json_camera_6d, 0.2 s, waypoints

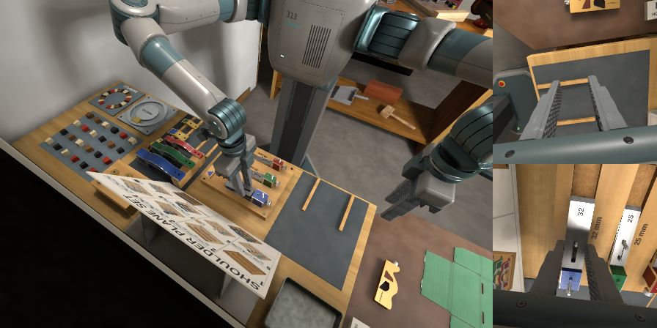R -6 71 675, 15 66 74, 53 -68 50, 31. L 347 104 530, -4 58 81, -53 68 -51, 40. Base. Camera 649, 3 -58 -81
{"right": {"position": [-0.006, 0.071, 0.675], "rotation": [-0.836, -0.316, 0.449, 0.529, -0.684, 0.503], "gripper": 0.031}, "left": {"position": [0.347, 0.104, 0.530], "rotation": [0.849, 0.448, -0.281, -0.528, 0.681, -0.508], "gripper": 0.040}, "base": [0.000, 0.000, 0.000]}

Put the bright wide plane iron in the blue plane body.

{"right": {"position": [-0.005, 0.076, 0.681], "rotation": [-0.845, -0.306, 0.438, 0.519, -0.662, 0.540], "gripper": 0.001}, "left": {"position": [0.347, 0.105, 0.530], "rotation": [0.849, 0.447, -0.283, -0.528, 0.681, -0.508], "gripper": 0.040}, "base": [0.000, 0.000, 0.000]}
